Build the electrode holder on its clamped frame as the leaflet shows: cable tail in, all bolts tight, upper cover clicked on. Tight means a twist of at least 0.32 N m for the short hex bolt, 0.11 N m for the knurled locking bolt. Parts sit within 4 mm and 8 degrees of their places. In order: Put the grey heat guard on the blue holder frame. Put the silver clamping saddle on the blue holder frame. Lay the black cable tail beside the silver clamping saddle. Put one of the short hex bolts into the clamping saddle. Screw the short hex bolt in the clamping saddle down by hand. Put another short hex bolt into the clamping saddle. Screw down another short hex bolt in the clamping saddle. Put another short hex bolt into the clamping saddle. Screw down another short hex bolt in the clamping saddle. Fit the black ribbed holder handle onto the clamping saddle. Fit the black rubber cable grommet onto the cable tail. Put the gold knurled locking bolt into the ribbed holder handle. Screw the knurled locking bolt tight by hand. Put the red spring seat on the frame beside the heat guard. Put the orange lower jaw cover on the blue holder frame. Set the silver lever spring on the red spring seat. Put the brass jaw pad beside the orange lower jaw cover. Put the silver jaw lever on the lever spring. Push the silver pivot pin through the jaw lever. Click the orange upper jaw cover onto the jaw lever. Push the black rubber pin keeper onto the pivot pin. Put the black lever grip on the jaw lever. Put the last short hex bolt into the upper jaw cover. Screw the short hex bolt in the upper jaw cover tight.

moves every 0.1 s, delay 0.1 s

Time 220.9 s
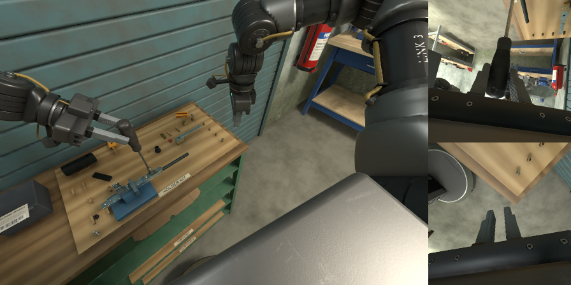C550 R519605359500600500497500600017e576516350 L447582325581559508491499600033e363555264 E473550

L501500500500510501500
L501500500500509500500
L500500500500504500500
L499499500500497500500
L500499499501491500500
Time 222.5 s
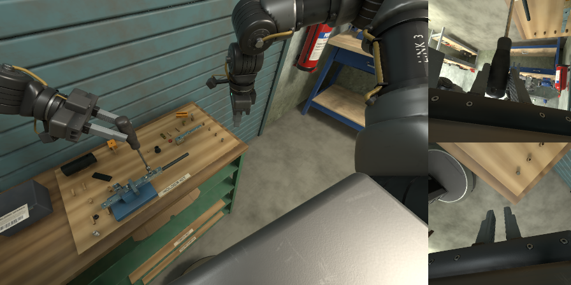C550 R519605359500600500497500600017e576516350 L447580325580559506493499600033e364553265 E473550

L508502505500494500500
L510502506499493499500
L509502506499494500500
L506501505
hold
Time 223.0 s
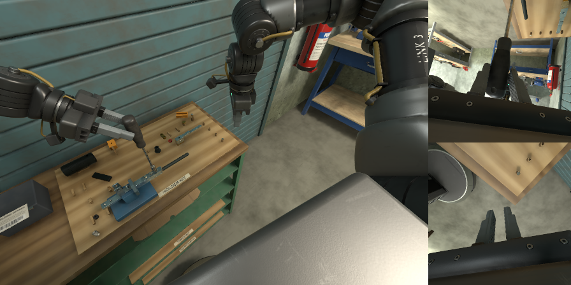C550 R519605359500600500497500600017e576516350 L451581327580559512485500599033e365555266 E473550

hold
L500500499
hold
hold
hold
L500501500500498500500
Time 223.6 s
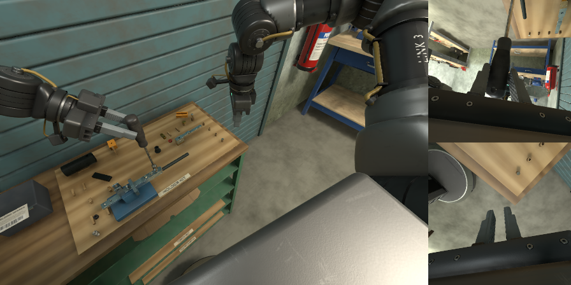C550 R519605359500600500497500600017e576516350 L451581328579560513484500599033e365555266 E473550

L500503500500496500500
L500504499
hold
L499502500500501500500
L500502500500502500500
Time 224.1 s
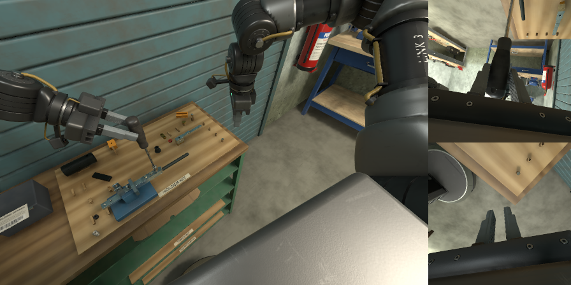C550 R519605359500600500497500600017e576516350 L451582328579560516480500598033e364557265 E473550

L500502500500504500500
L500501500500504500500
L500502500500505500500
L501503500500505500500
hold
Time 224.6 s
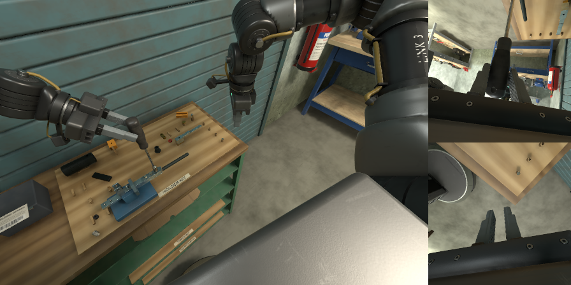C550 R519605359500600500497500600017e576516350 L451583328580560509488500599033e366556267 E473550

hold
hold
hold
L500499500500500499500
L500500500500502499500
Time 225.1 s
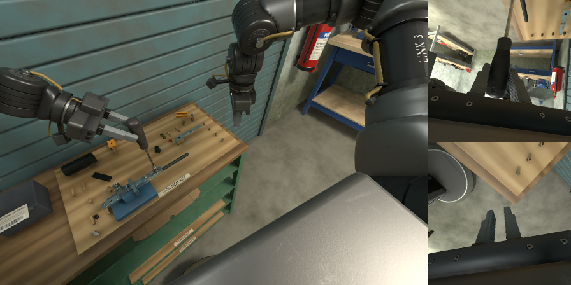C550 R519605359500600500497500600017e576516350 L451583328580560509489500599033e366556267 E473550

L500501500500506499500
L500501499500509500500
L501501500500511500500
L501501500500511500500
L501502500500511500500
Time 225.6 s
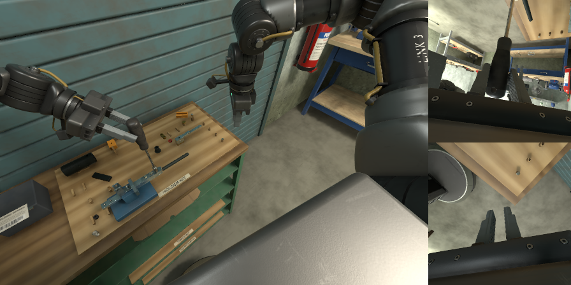C550 R519605359500600500497500600017e576516350 L451584328580559498502501600033e369553270 E473550

L501502499500511500500
L501501499500511500500
L500500500500499500500
hold
hold
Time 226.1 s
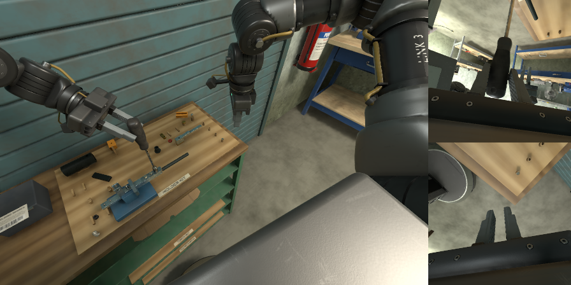C550 R519605359500600500497500600017e576516349 L451584328580560491510501600033e373548275 E473550

hold
hold
L501500501500504500500
L500499500500508500500
L500499500500507500500
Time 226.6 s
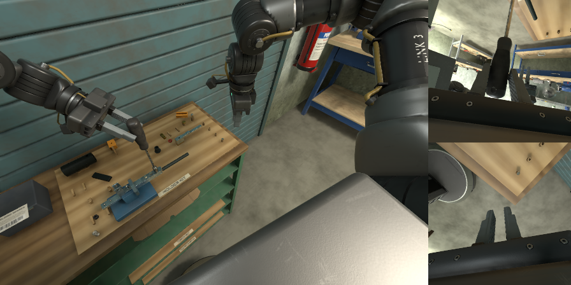C550 R519605359500600500497500600017e576516350 L451584328580559490512501599033e373549274 E473550

hold
hold
hold
L500499499501504500500
L500499500500505500500e507488505
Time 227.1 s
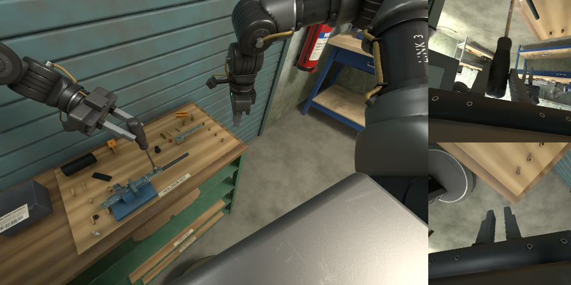C550 R519605359500600500497500600017e576516350 L451584328579559486517501599033e375547277 E473550

L500499500500505500500e507488505
Le502491502
hold
hold
hold
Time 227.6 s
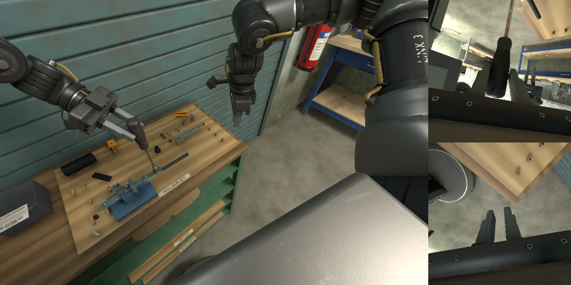C550 R519605359500600500497500600017e576516350 L451584328579559484519501598033e376544277 E473550

hold
L500500499501498500500
L500500499501492500500
L500500499501489500500
L499499500500489499500
L499498500500492499500
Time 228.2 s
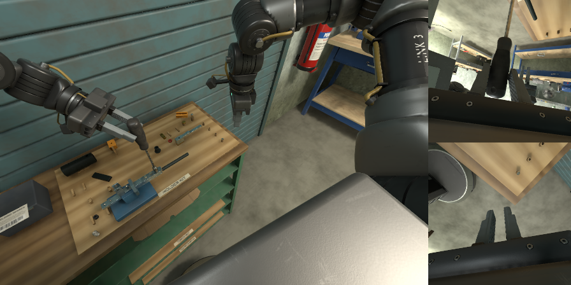C550 R519605359500600500497500600017e576516350 L451584328580560493509500600033e372548274 E473550

L500497501500494500500
L501497500500495500500
L500496500500496500500
L500494500501497500500
L500500499500500500500
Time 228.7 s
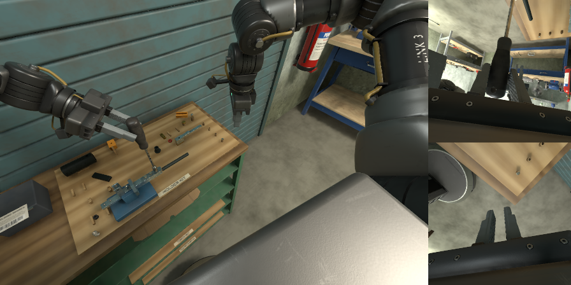C550 R519605359500600500497500600017e576516349 L451583328580560500499501600033e369552270 E473550

L500500499
hold
L500500500500499500500
hold
hold
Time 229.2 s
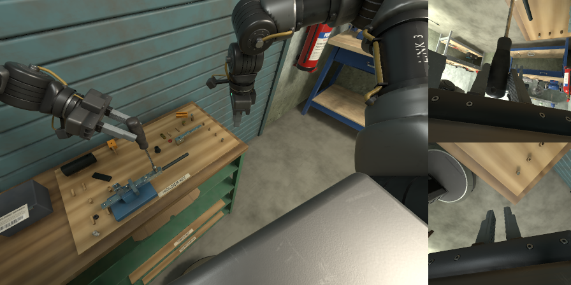C550 R519605359500600500497500600017e576516350 L451583328580560500499501600033e369552270 E473550

hold
L500500500500497500500
L500500500500495500500
L500501500500498499500
L499500500500503499500
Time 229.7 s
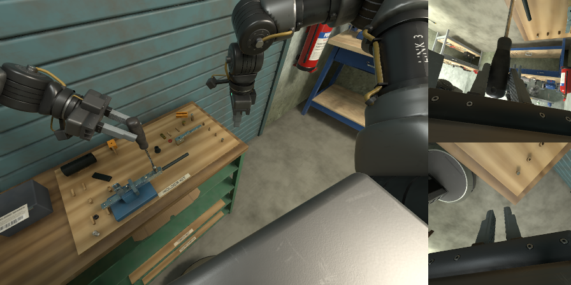C550 R519605359500600500497500600017e576516350 L451583328580560502497500600033e368553270 E473550

L500500500500507500500
L501500500500509500500
L501500500500510501500
L501500500500510500500
L500499500500505500500
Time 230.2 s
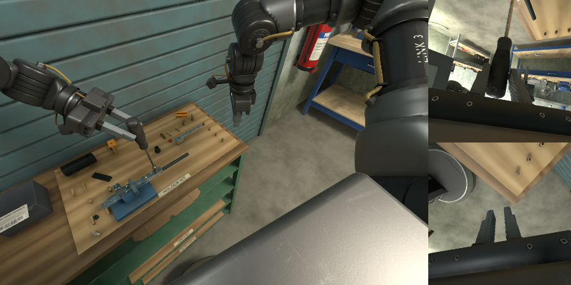C550 R519605359500600500497500600017e576516349 L451583328580560492510501600033e371549273 E473550

L500499500500497500500
L500498499501492500500
L499497499501490499500
L499496500501492499500
L500495500
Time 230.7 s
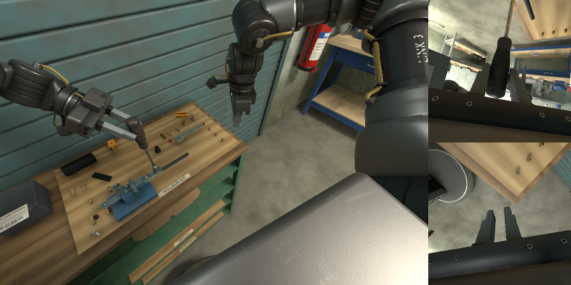C550 R519605359500600500497500600017e576516350 L451583328580559498502500600033e370550272 E473550

L501495500
L501495500
hold
hold
hold
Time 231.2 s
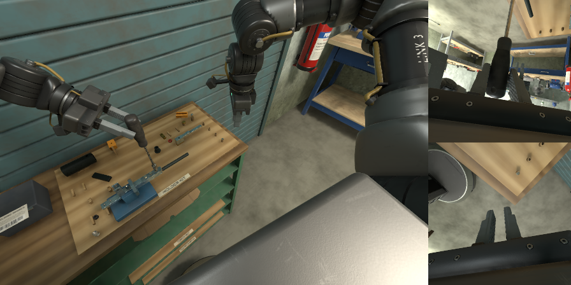C550 R519605359500600500497500600017e576516350 L451581328580559499501500600033e369550271 E473550

hold
L500499500499500500500
hold
hold
L497496503505503501500
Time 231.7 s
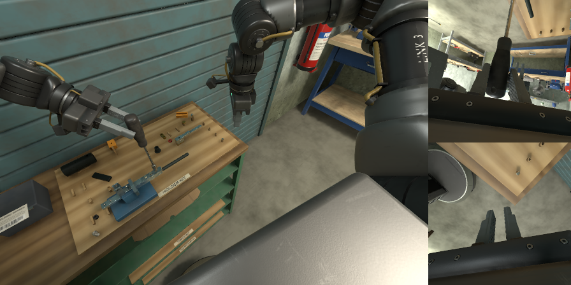C550 R519605359500600500497500600017e576516349 L451581328580560499501501600033e369550271 E473550

L494495507510507502500
L489505515519512505500
L486519521526517507500
L482527525532520508500
L481528526532521508500
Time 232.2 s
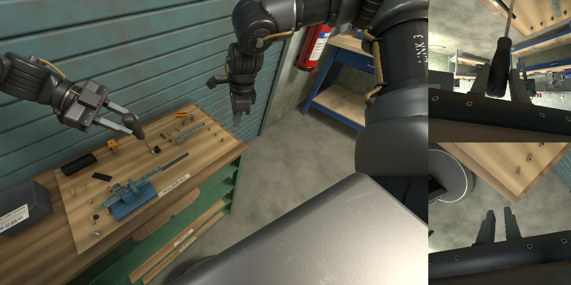C550 R519605359500600500497500600017e576516350 L446586336576566503524468591033e372545273 E473550

L481527526532521508500
L481527525532522509500
L481528525531523510500
L481528526530523512500
L481528526530524512500
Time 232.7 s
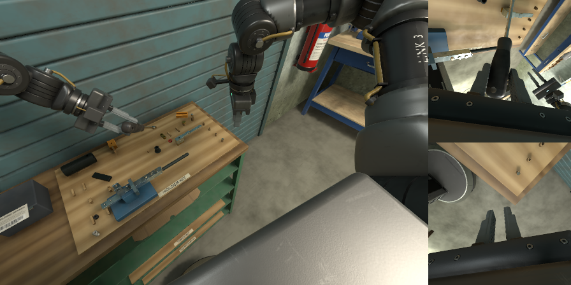C550 R519605359500600500497500600017e576516350 L437598347569572511557437553033e374543276 E473550

L481527526529524513500
L481528526529525513500
L481527526528525514500
L481528526527525514500
L482527526526525515500
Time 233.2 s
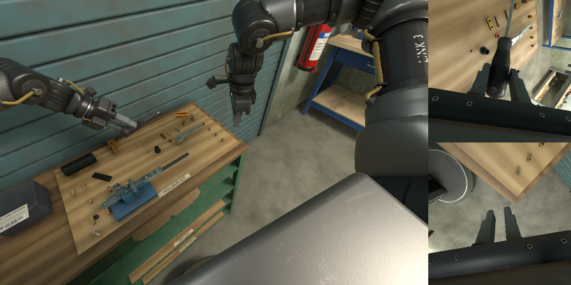C550 R519605359500600500497500600017e576516350 L428612360559578520580441491033e381543281 E473550

L481529526526527516500
L481528526525527517500
L481528526524526517500
L482526525523525517500
L485525520519522514500
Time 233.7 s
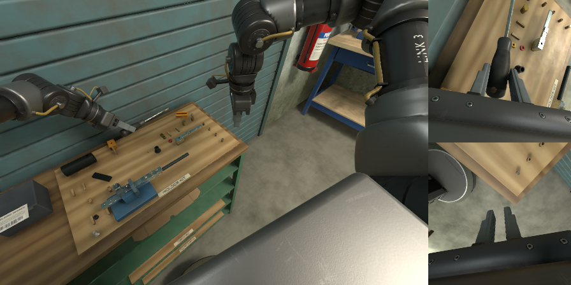C550 R519605359500600500497500600017e576516349 L418626373549582529574479436033e390547288 E473550

L490521515514516511500
L494519509509509506500
L498517504
L499521500
L500525499
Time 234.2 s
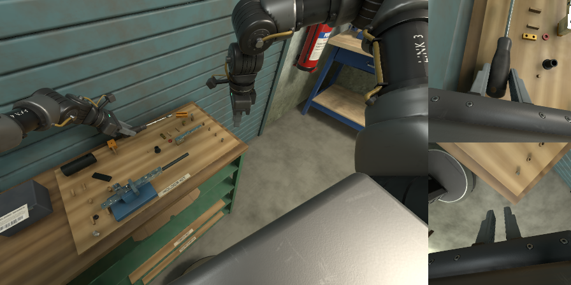C550 R519605359500600500497500600017e576516350 L415636379545583535561500421033e396556291 E473550

L500523499
L500514500
L500506500
hold
hold
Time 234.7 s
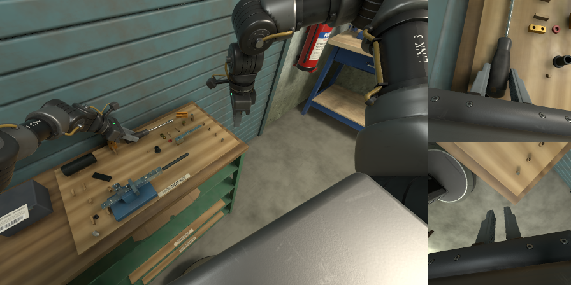C550 R519605359500600500497500600017e576516350 L414644379544583535561501421033e398563292 E473550

hold
L501501500500500500510
L501501500500500500508
hold
hold
hold
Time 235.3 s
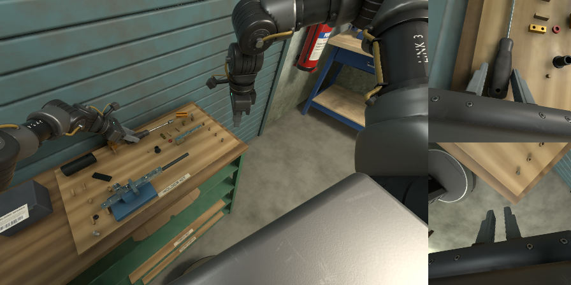C550 R519605359500600500497500600017e576516350 L415644379544583535561501421041e398563292 E473550

hold
hold
L496492496
L492484492
L490476486
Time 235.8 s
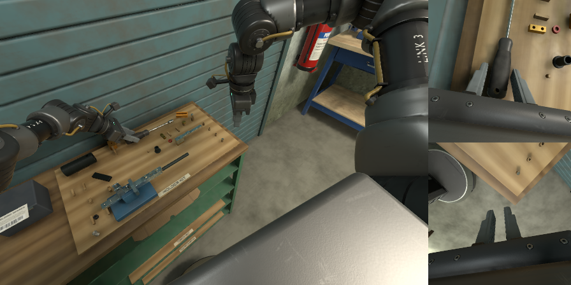C550 R519605359500600500497500600017e576516349 L414644378545583535561500421041e397562291 E473550

L494473479
L504473472
L513477467
L515484471
L511488479
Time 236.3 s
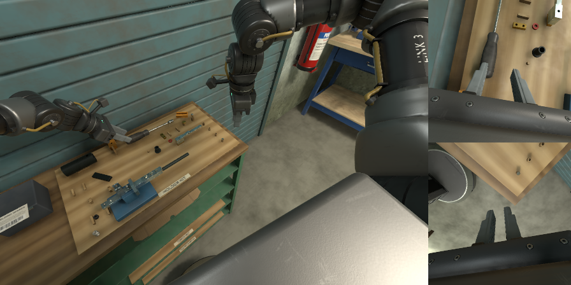C550 R519605359500600500497500600017e576516350 L414632367544582535561501421041e383547283 E473550

L505494489
L502498496
hold
hold
hold
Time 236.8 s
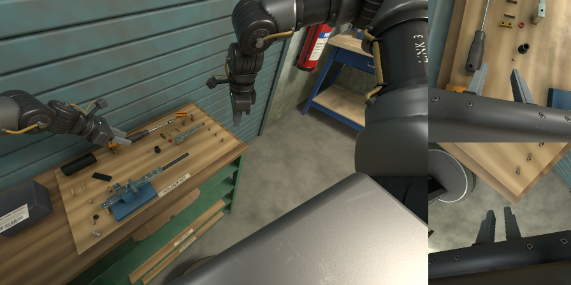C550 R519605359500600500497500600017e576516349 L417629362544582535561501421041e379542279 E473550

B500500495
B500500481
R501500500 L501500500 B500500462
L503499501 B500500446
B500500439
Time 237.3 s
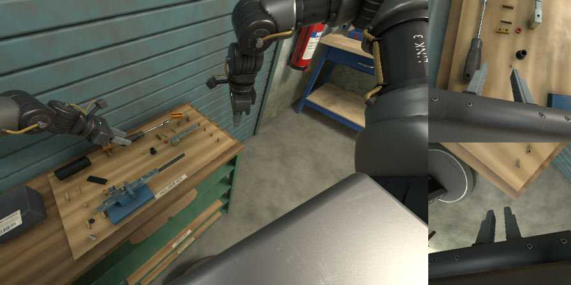C550 R519605359500600500497500600017e577516350 L417629362545582535561500421041e380542279 E473550

R503500500 L503499501 B500500441
B500500452
B500500471
R497499499 L496500498
R496500499
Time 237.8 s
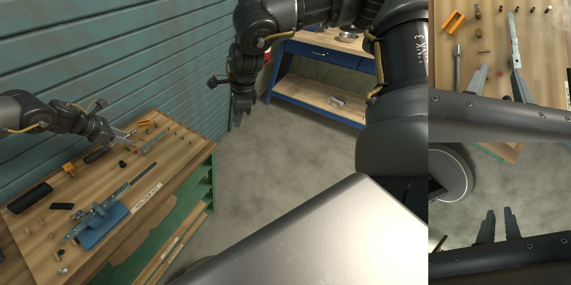C550 R519605359500600500497500600017e576516349 L417628362544583535561501421041e378542279 E473550

hold
R499500500
L501500500
hold
hold
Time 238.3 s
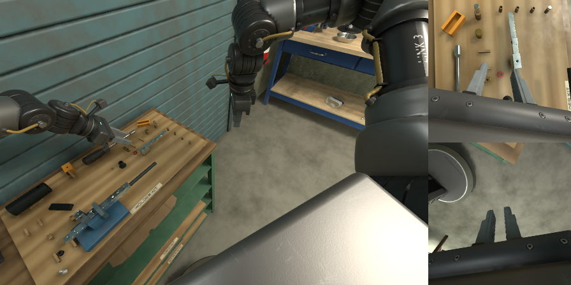C550 R519605359500600500497500600017e576516350 L417628362544583535561501421041e379542279 E473550

hold
E507500
E529502
E562503
E595505
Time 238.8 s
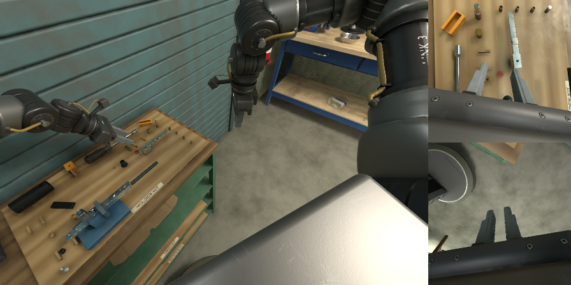C550 R522605358500600500499500600017e579516348 L420629364545582534559501419041e380542282 E475550

E617506
E622507
E608506
E576504
hold
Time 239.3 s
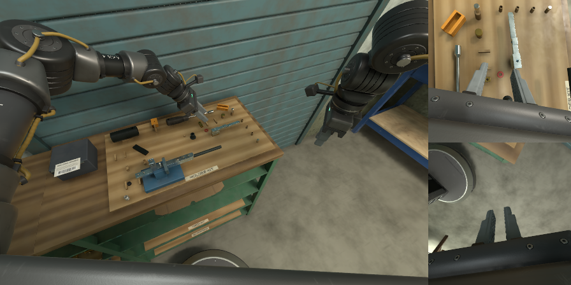C552 R584605329500600500551500586017e628515290 L500628386556582506509501400041e423542337 E506552

hold
hold
hold
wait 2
L498500500
L488500501500499504500
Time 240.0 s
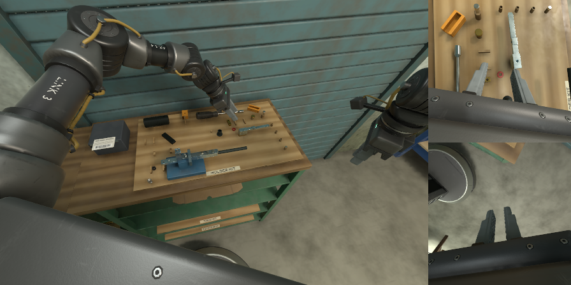C552 R598604315500600500563500578017e635515271 L523628384556582497494501400041e440542347 E514552

L474501502499498508500e490494499
L455502504499496513500e486492499
L439504504498495518516e482489498
L430503505498494521500e485489498
L426504505498494522500e488491498
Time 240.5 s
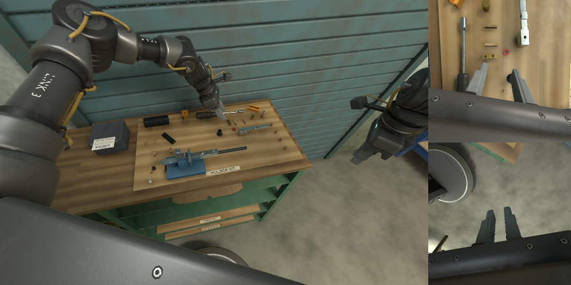C552 R598604315500600500563500578017e635515271 L503629386539592499500498400044e433538346 E514552

L425502506498493523500e489493498
L425502505498493523500e492498499
L425502505498494523500e496502500
L425502505498494523500e498502500
L427501505498494522500e501500500
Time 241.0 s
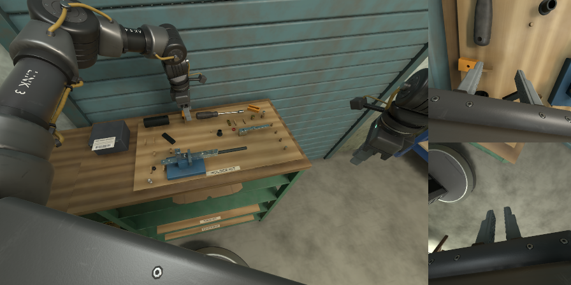C552 R598604315500600500563500578017e635515271 L466630389503600498512498401057e428536346 E514552

L432501504498494521500e506501501
L447500503498495517500
L464500502499497512500
L481500501
L493500500500500503500
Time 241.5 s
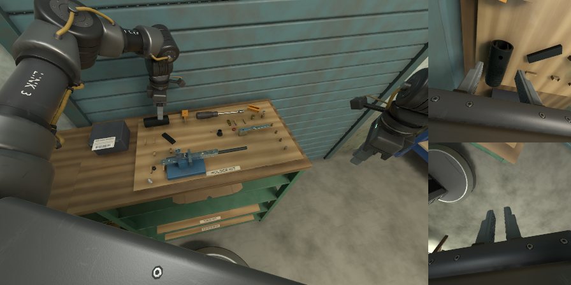C552 R598604315500600500563500578017e635515271 L441631391477597495520499402057e429537346 E514552

hold
hold
L500500500
L499506500
L496515499
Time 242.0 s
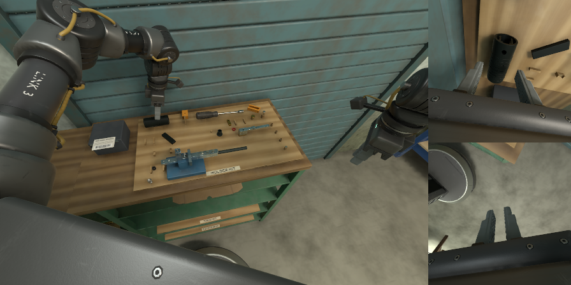C552 R598604315500600500563500578017e635515271 L439631391475597495520500402057e429537346 E514552

L494524497
L493527498
L494525498
L495518499
L497510499
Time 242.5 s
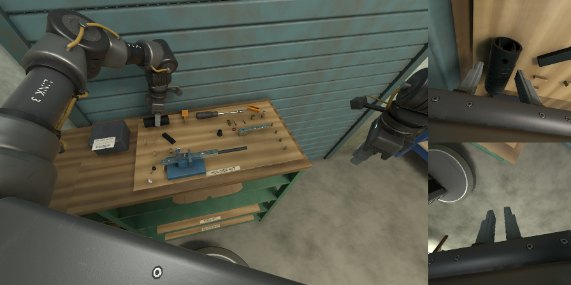C552 R598604315500600500563500578017e635515271 L437641390475597495520500402057e428544347 E514552

L499504500
hold
hold
L500499500500500500460
L500499500500500500460
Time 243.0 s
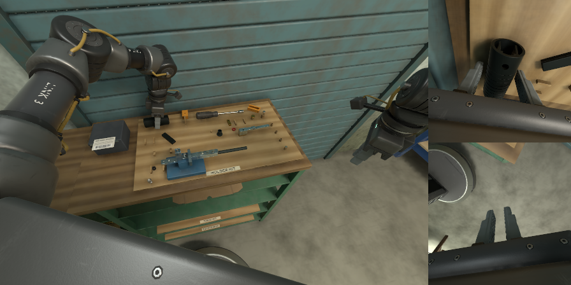C552 R598604315500600500563500578017e635515271 L436644390475597495520500402057e428546347 E514552

L500500500500500500460
L500500500500500500460
L500500500500500500490
L500500500500500500490
L500500500500500500490
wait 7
L500490500
L500478500
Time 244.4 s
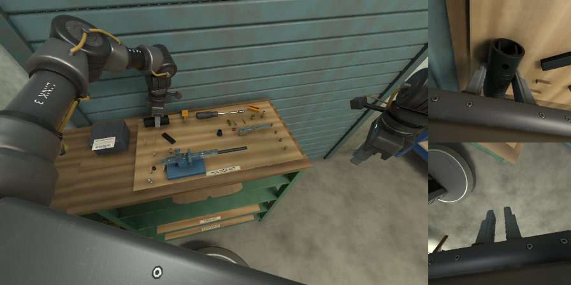C552 R598604315500600500563500578017e635515271 L436644390475597495520500402043e428545347 E514552

L500465500
L502460498500498500500
L512458495502490499500
L525464491504480498500
L537478487506471497500e507485498
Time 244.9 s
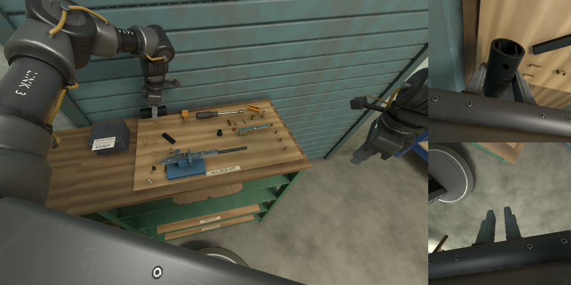C552 R598604315500600500563500578017e635515271 L439626389476597495528502404043e426533345 E514552

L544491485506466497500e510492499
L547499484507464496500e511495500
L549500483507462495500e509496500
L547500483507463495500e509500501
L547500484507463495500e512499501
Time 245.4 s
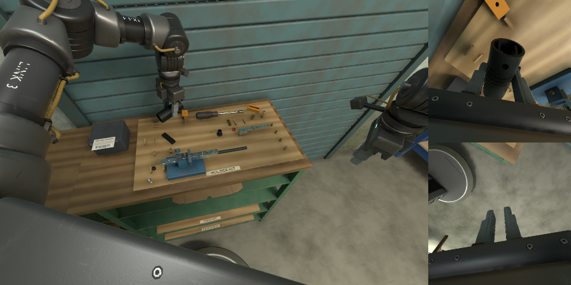C552 R598604315500600500563500578017e635515271 L459622382485599495574508433043e430530345 E514552

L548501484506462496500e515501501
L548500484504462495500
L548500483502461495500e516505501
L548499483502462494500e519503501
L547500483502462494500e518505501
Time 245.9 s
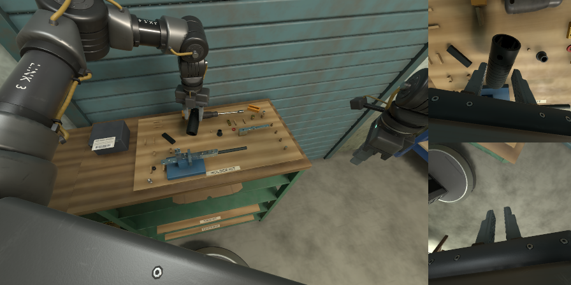C552 R598604315500600500563500578017e635515271 L482623374495600497600505492044e437531345 E514552

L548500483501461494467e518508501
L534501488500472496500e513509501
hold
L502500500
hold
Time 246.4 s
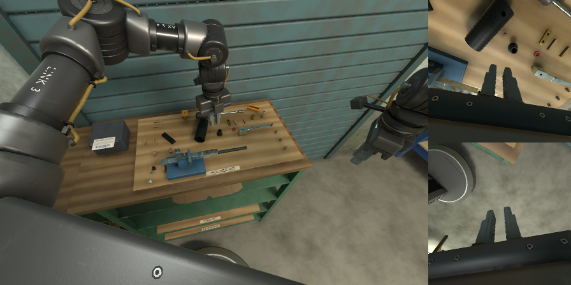C552 R598604315500600500563500578017e634515271 L501623367504600499591497541000e444534346 E514552

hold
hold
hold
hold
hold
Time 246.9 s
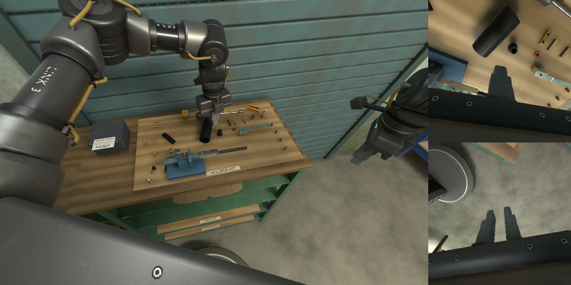C552 R598604315500600500563500578017e635515271 L501623367504600498591497541000e445534346 E514552

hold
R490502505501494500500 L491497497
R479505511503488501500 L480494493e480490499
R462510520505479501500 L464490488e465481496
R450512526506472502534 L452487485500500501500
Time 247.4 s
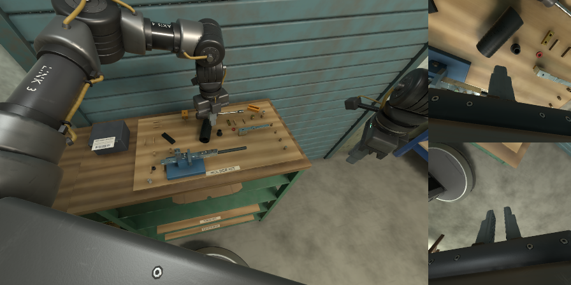C552 R592606318499600502555499584017e631516276 L495621366503600499591498541000e437531345 E514552

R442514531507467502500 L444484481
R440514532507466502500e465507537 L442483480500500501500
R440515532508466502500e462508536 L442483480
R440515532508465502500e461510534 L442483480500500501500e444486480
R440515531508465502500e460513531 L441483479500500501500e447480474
